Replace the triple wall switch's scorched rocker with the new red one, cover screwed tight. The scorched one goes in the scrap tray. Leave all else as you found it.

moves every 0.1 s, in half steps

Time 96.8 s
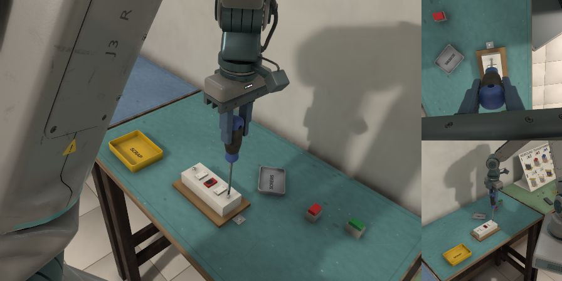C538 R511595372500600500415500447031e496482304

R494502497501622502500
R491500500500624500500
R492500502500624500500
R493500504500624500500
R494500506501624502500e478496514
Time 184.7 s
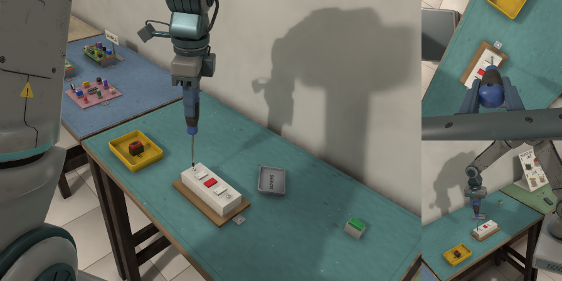C538 R490595396500600500509500600031e468483330

R503500501499376498500
R500500500499376498500
R500500500498376501500e535502493
R502500499498376501500
R503500501500378500500
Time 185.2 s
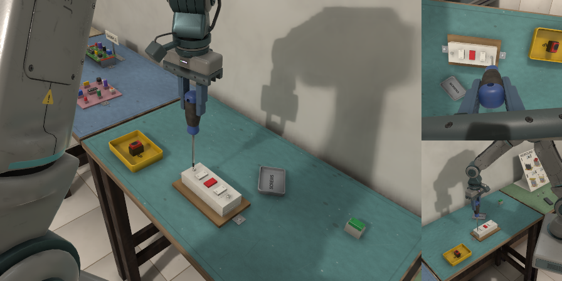C538 R491595396500600499414500551031e476483328

R500502500500376500500
R500500500499376498500
R501500502499376498500
R501500502500376500500e537510489
R500500500500376500500
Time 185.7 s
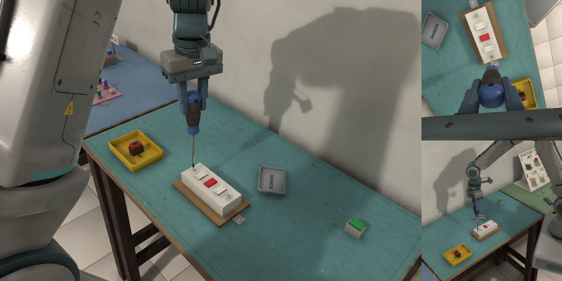C538 R491596397500600499416500445031e484485326

R500500500500376500500
R498500501500376500500
R498502501500378500500
R500502500500378500500
R500500500500376500500e547518491
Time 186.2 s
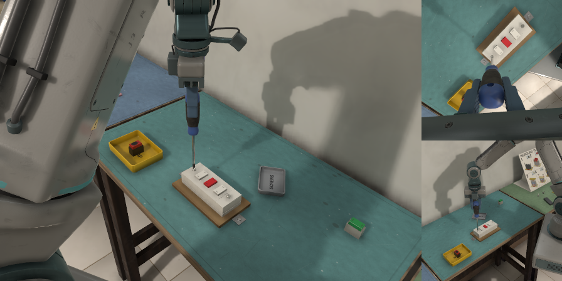C538 R491596397500600500512500401031e494488324

R500500500500384500500
R500500500500426500500
R500500500500470500500
hold
hold
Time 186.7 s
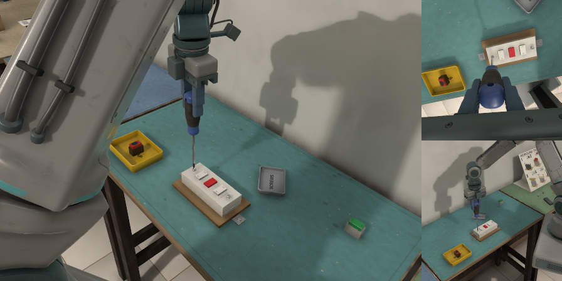C538 R490596397500600500554500416031e500491323

R500506500
R499512498
R499510498
hold
R500502500
hold
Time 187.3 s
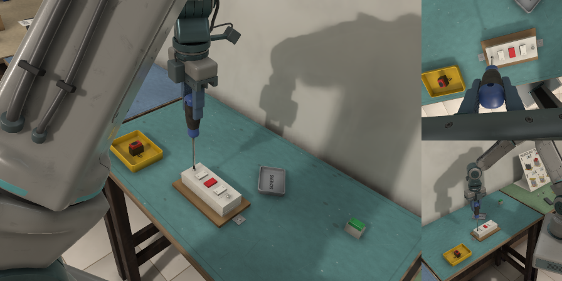C538 R490597397500600500554500416031e500491323

R500502500500508500500
R500504500500548500500
R500504500500592500500
R500506500500616500500
R500506500500622500500
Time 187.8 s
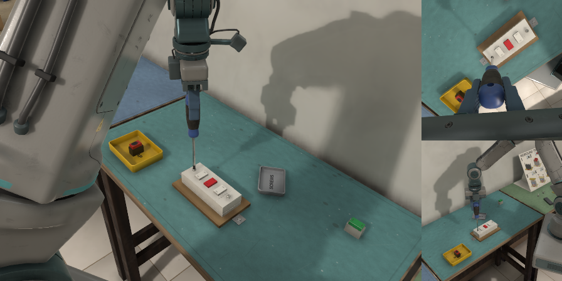C538 R491597397500600500503500400031e495488325

R502506499500624500500
R502506499499624503500
R501506497499622503500
R499506498500622500500
R497506499498624501500
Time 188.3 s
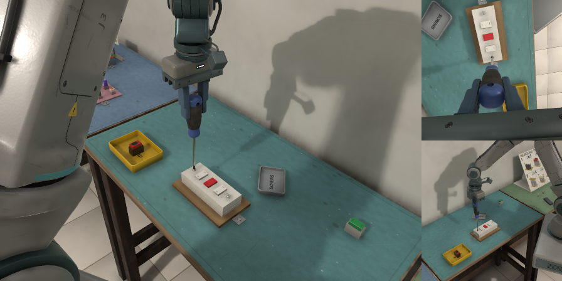C538 R491597396500600500413500451031e484485327

R499506498498624501500e473498510
R499506498499622503500
R499504498501622502500
R497506499499622503500
R496506500499624503500
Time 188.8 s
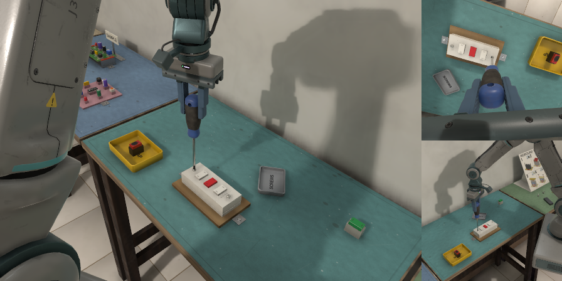C538 R491598396500600500416500555031e476484329

R497504499501624502500
R497504499501614502500
R498504501501574502500
R498504501499532503500
hold
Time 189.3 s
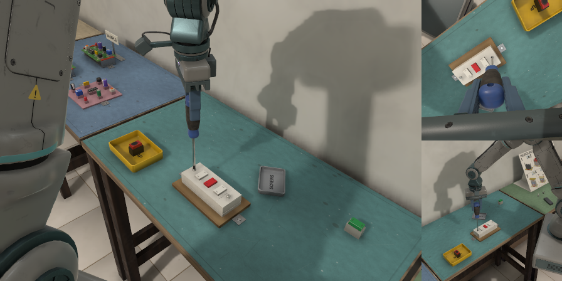C538 R491598396501600500477501597031e471483331

hold
R498504501501532502500
R498504501501562502500
R496504502501578502500
R496504502501580502500
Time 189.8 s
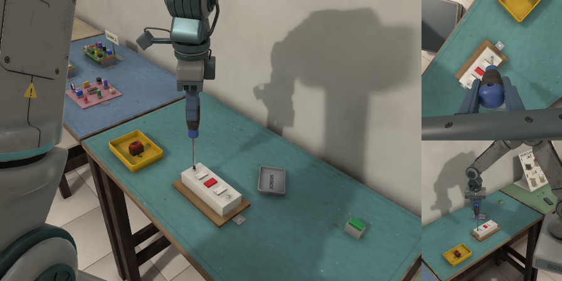C538 R491598396500600499511501599031e468483332

R498504501501580502500
R498504501501576502500
R498504501501550502500
R498504501501524502500
hold
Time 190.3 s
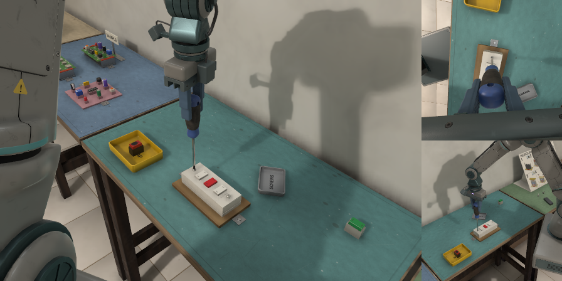C538 R490598396500600499555500583031e465484333

hold
R498494501501492502500
R498484501501472502500
R502472499500436500500
R506470494500404500500
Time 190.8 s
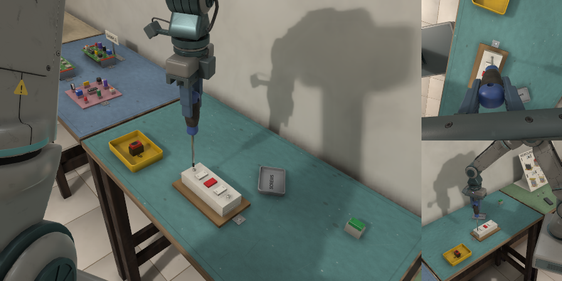C538 R490595396500600500536500593031e466483331

R511476490500388500500
R515484485500384500500
R520492478499384498500e532492474
R523496474499384498500
R524500473498384501500
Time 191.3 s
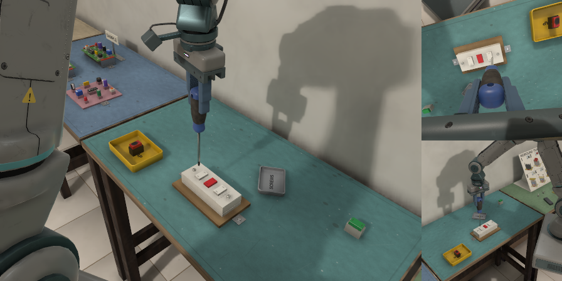C538 R494591392500600500438500579031e473480324

R524500473498384501500
R524500473499384498500
R524500473499384498500
R524500473500384500500
R524500473500384500500
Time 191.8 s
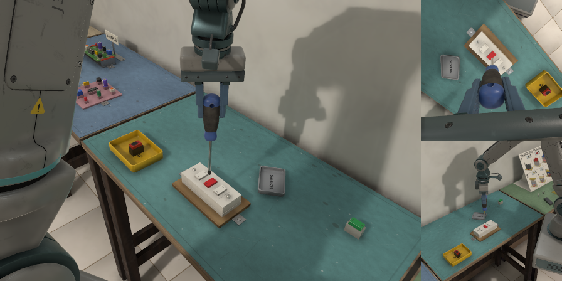C538 R501591385500600499401500486031e480479318

R524500473500384500500
R522500473499384498500
R523500474499384498500
R523500474499384498500
R521504475498384501500e533504473
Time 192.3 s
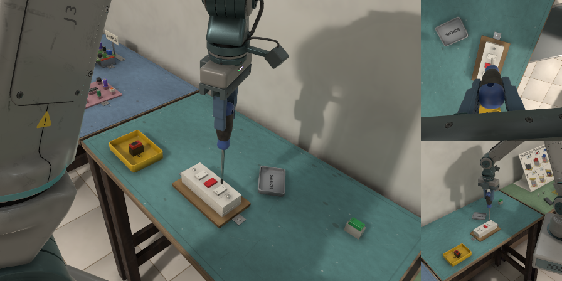C538 R507591378500600500462500407031e485479312

R517508477498384501500
R514514484500384500500
R508518489500392500500
R503514496500430500500
R502506499
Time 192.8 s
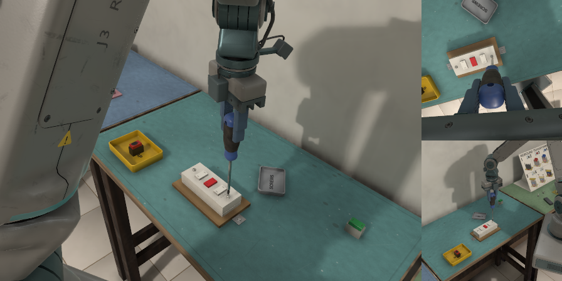C538 R510595375500600500551500414031e494481307

R500500500500496500500
hold
R500502500
R500510500500500500500
R498516501
